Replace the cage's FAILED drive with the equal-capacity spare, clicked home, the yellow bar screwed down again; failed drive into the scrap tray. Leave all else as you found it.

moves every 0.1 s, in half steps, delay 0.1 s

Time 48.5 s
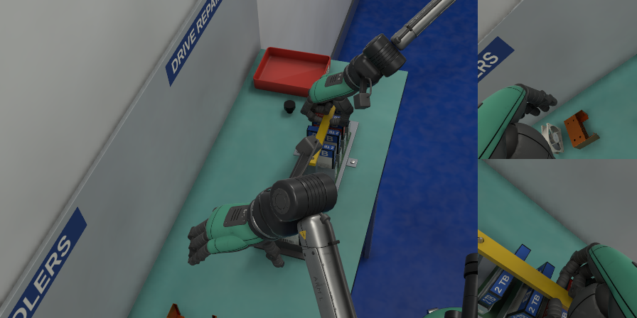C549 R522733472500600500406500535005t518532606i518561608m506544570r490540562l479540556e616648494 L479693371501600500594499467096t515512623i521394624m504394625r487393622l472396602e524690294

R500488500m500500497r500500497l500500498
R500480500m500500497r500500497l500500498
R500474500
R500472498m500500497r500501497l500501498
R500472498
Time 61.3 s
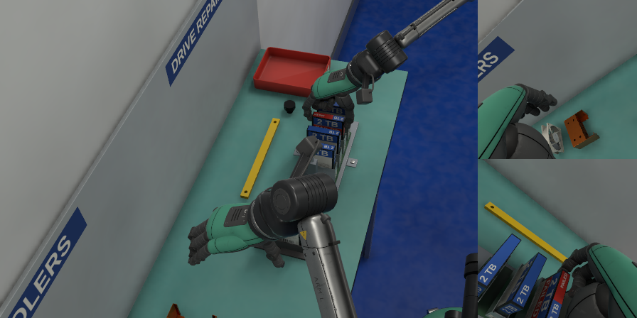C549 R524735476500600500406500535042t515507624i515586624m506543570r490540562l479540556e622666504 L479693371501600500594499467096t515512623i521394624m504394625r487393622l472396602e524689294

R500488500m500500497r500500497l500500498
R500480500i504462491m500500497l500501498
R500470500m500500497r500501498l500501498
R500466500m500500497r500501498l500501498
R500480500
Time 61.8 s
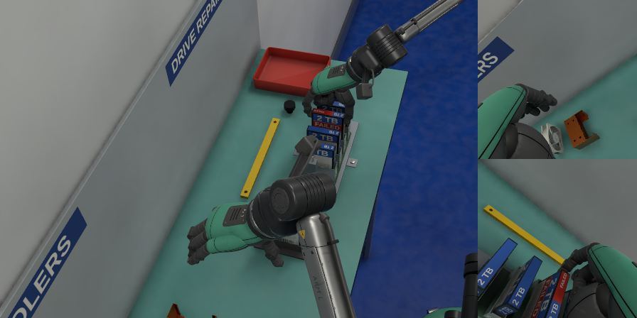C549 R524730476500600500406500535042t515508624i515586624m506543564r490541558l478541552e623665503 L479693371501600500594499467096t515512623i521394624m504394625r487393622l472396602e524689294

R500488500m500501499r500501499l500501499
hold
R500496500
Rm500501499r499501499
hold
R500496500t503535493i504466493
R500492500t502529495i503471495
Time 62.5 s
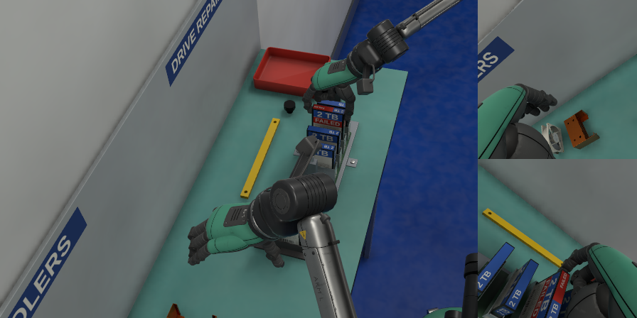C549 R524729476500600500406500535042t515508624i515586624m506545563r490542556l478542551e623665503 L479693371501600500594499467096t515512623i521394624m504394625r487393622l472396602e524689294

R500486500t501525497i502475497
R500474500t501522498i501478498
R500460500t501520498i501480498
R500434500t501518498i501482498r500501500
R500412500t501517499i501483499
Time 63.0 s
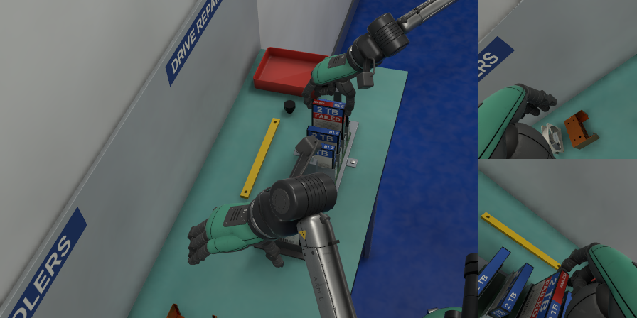C549 R524722476500600500406500535043t515507624i515586624m506545562r490542556l478542551e625663503 L479693371501600500594499467096t515512623i521394624m504394625r487393622l472396602e524690294

R498398500i501484499
R497398507t501516499e502478490
R489426537i501485499
R478460569t501516499
R470484594t501515499
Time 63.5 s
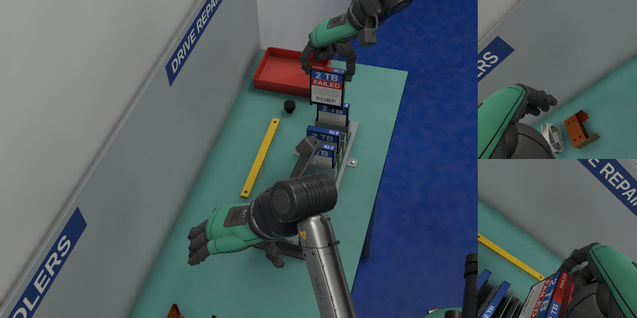C549 R522700481500600500406500535044t516507624i515586624m506545562r490543556l478542551e626659501 L479693371501600500594499467096t515512623i521394624m504394625r487393622l472396602e524690294

R465496605
R465500607
R467500606
R467498606
R467500606502500500500
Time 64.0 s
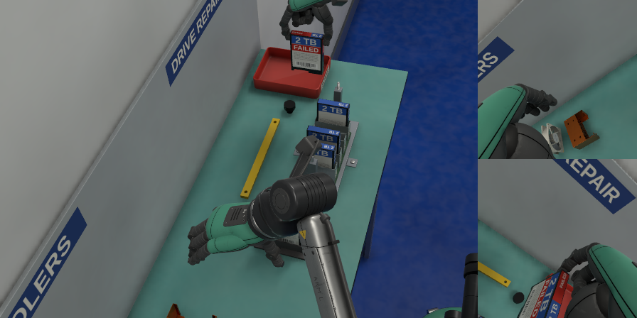C549 R513699508500600499406501535044t516507624i515586624m506545562r490543556l478542551e620660501 L479693371501600500594499467096t515512623i521394624m504394625r487393622l472396602e524690294

R468508600
R473520588
R480544561t500515499i500486499
R489570537
R497588516i501486499
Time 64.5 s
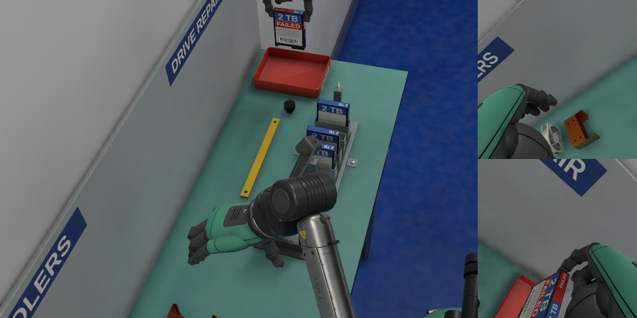C549 R506706530501600500406501535044t516507624i515586624m506545562r490543556l478542551e610663501 L479693371501600500594499467096t515512623i521394624m504394625r487393622l472396602e524690294

R501592504
R500574498
R500548498
R500520498
hold
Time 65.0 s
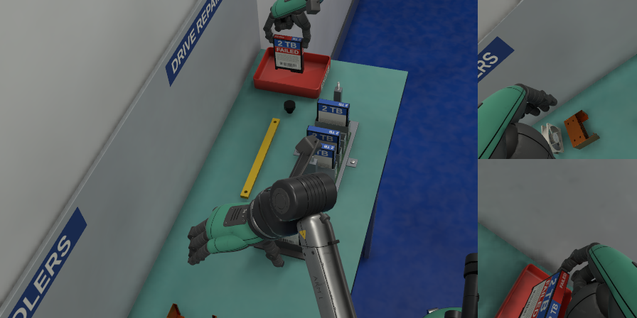C549 R506724532500600500406500535044t515507624i515586624m506545562r490543556l478542551e610668503 L479693371501600500594499467096t515512623i521394624m504394625r487393622l472396602e524690294

hold
hold
hold
hold
R502496498
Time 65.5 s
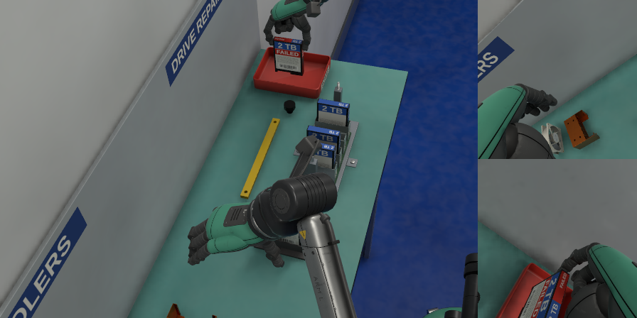C549 R506725531500600500406500535044t515507624i515586624m506545562r490543556l478542551e610668503 L479693371501600500594499467096t515512623i521394624m504394625r487393622l472396602e524690294

hold
hold
R500496500500498500500
hold
R498502498500500500500
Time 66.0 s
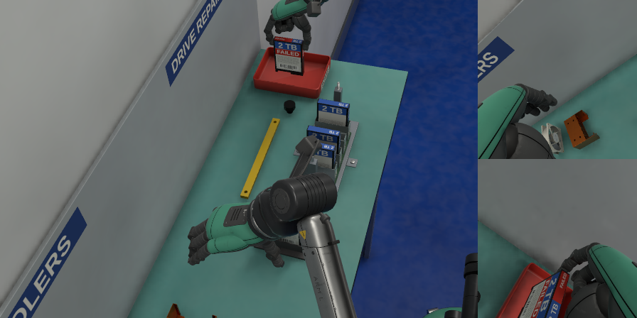C549 R506725531500600500406500535044t515507624i515586624m506545562r490543556l478542551e610668503 L479693371501600500594499467096t515512623i521394624m504394625r487393622l472396602e524690294

R498508498
R497520495
R493534493
R493542493500502498500
R495540495
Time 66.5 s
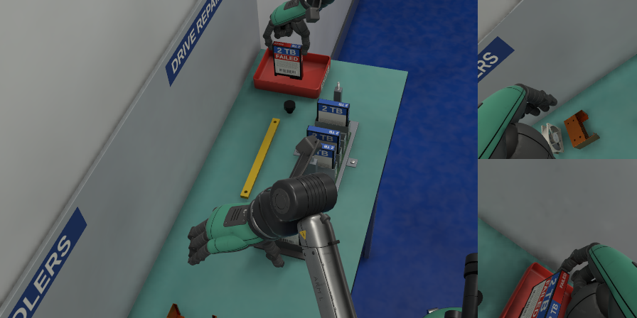C549 R505729530500600500406500535044t515507624i515586624m506545562r490543556l478542551e609669503 L479693371501600500594499467096t515512623i521394624m504394625r487393622l472396602e524690294

R496530497
R498520498
R502510500
R503502505
R506502513
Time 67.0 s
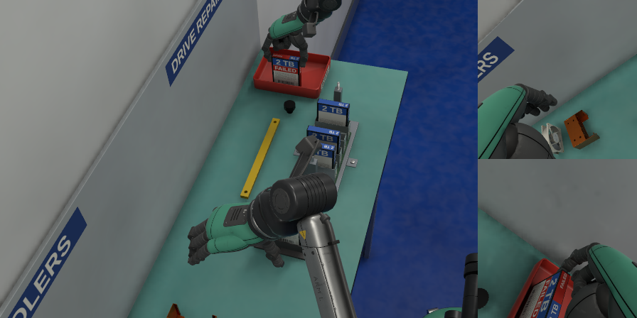C549 R504736530501600500407501535044t515506624i515586624m506545562r490543556l478542551e607670503 L479693371501600500594499467096t515512623i521394624m504394625r487393622l472396602e524690294

R508502522
R512504533
R517508540
R518516544
R518522544
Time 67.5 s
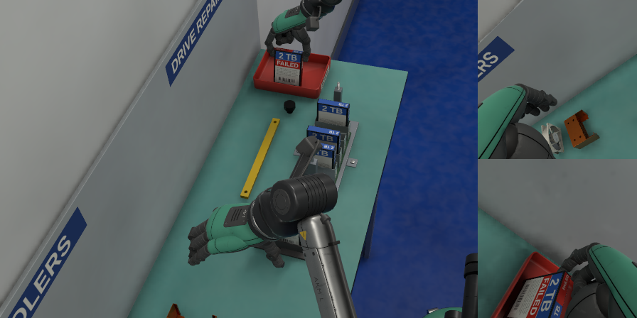C549 R507737537501600500406501535044t515507624i515586624m506545562r490543556l478542551e608673503 L479693371501600500594499467096t515512623i521394624m504394625r487393622l472396602e524690294

R516528542
R514534535e492514498
R511540527e488508500
R507542518500500500500e486508497
R504542511e486508497
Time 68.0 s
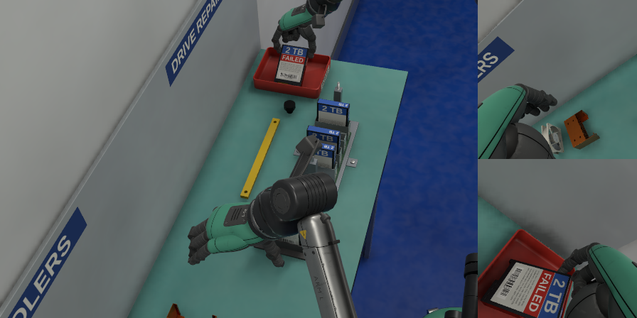C549 R510745546501600500407501535044t515507624i515586624m506545562r490543556l478542551e607676504 L479693371501600500594499467096t515512623i521394624m504394625r487393622l472396602e524689294

R501544504e484510497
R501538504e486510497
R502524502
R502512502t501507500i501493500
R502504500t500499500i499500500
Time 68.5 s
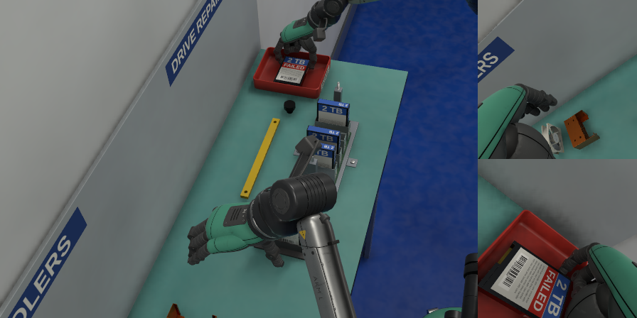C549 R511755548501600500406501535044t515507624i515586624m506545562r490543556l478542551e603679503 L479693371501600500594499467096t515512623i521394624m504394625r487393622l472396602e524690294

Rt501499501i500501502
Rt501499501i500502502
Rt500499500i500502501
Rt499498500i500503500
Rt499495500i500508500m500499504r500498503l501498502
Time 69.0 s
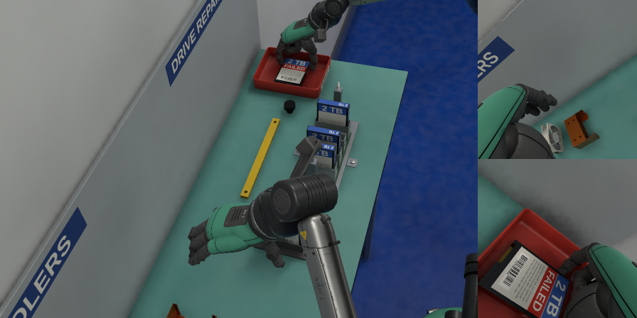C549 R511755548500600500407500535048t515503624i515588626m506545562r490543556l478542551e603679503 L479693371501600500594499467096t515512623i521394624m504394625r487393622l472396602e524690294

Ri500510500m500498507r500499503l500499503
R500502500t500496500i500509499m500499508r500498506l501498505
Rm500500506r500499505l500499504
Rm500500505r500500504
Rr500500502l500500502
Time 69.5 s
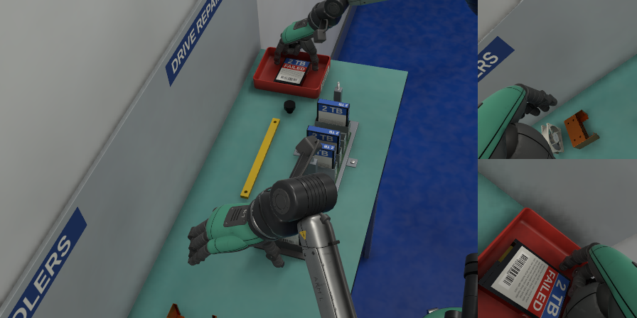C549 R511756548501600500407501535059t515497624i515599625m506543572r490541563l478540557e603679503 L479693371501600500594499467096t515512623i521394624m504394625r487393622l472396602e524690294

Ri501500500r500500502
Ri500499500l501500502
Ri500498500r500500502
Rr500499501
Ri500498501l500499501
Ri500498501
hold
Ri500498500
Ri500498500
R502502500i500498500
hold
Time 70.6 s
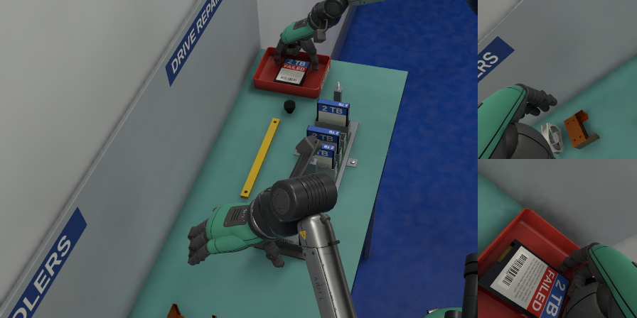C549 R511756548501600500406501535057t515497624i515597625m506543574r490540566l478539560e603679503 L479693371501600500594499467096t515512623i521394624m504394625r487393622l472396602e524690294

Ri500498500
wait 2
R502486500
R500464500i500497501
R498432500i500499501
R498410498
R500396500i500501500
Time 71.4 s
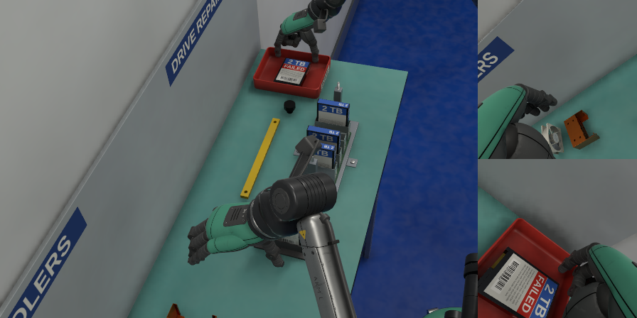C549 R511744548501600500407501535056t515497624i515595626m506543574r490540566l478539560e606674503 L479693371501600500594499467096t515512623i521394624m504394625r487393622l472396602e524690294

R500392498
R498400489
R497414475
R495438450
R493460429
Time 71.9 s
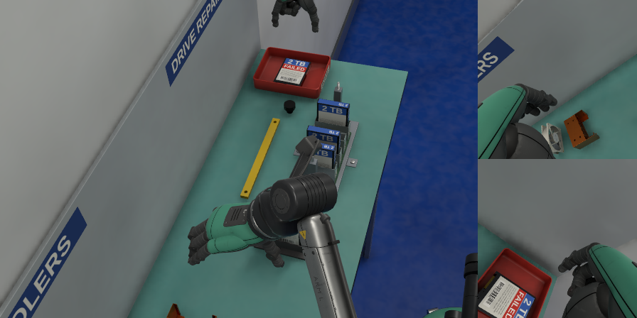C549 R511721545501600500407501536057t515497624i515596626m506543574r490540566l478539560e609667502 L479693371501600500594499467096t515512623i521394624m504394625r487393622l472396602e524690294

R493482409
R492494395
R491502388e511464486
R491502388e503462482
R491502388e498464481
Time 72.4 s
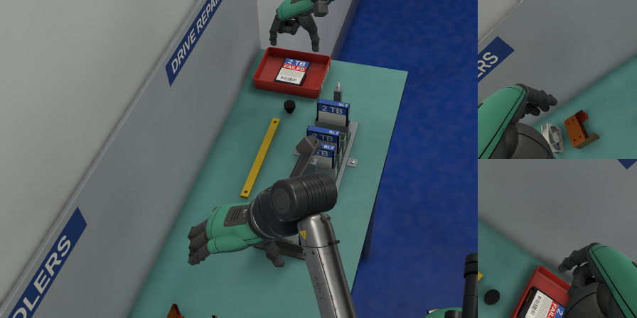C549 R508718516501600500407501536057t515497624i515596626m506543574r490540566l478539560e614656499 L479693371501600500594499467096t515512623i521394624m504394625r487393622l472396602e524690294

R491502388e490464478
R491504388e485462475
R493504391e481466474
R491502388e479484484
R491504388e475500493
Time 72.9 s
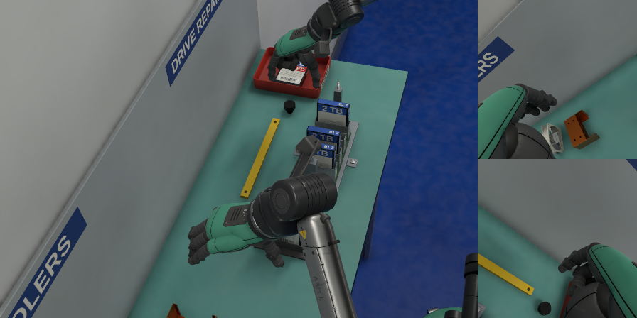C549 R506719490501600500406501535057t515497624i515596626m506543574r490540566l478539560e611648493 L479693371501600500594499467096t515512623i521394624m504394625r487393622l472396602e524689294

R491502390e469506494
R491502390500498502500e462510495
R491504388e456518496
R491502388e448524494
R493504391e441528489
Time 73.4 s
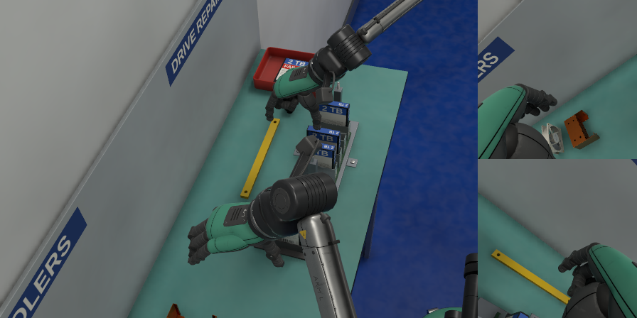C549 R504720458500600501406500535057t515497624i515596626m506543574r490540566l478539560e599651491 L479693371501600500594499467096t515512623i521394624m504394625r487393622l472396602e524690294

R491502390e439520480
R492502395e436518471
R493500401e440524474
R494502424e449546490
R495502452e459562502
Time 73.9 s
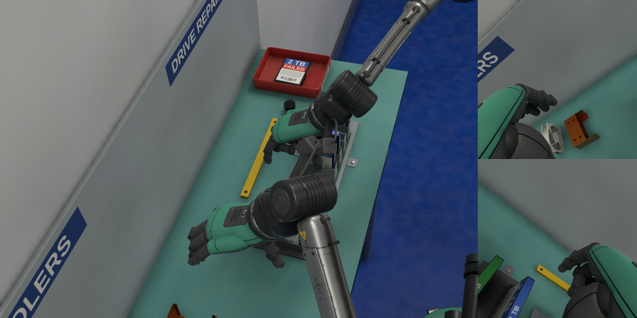C549 R502721432500600501406500535057t515497624i515596626m506543574r490540566l478539560e583658485 L479693371501600500594499467096t515512623i521394624m504394625r487393622l472396602e524690294

R498502479e476548506
hold
R502500500
hold
hold
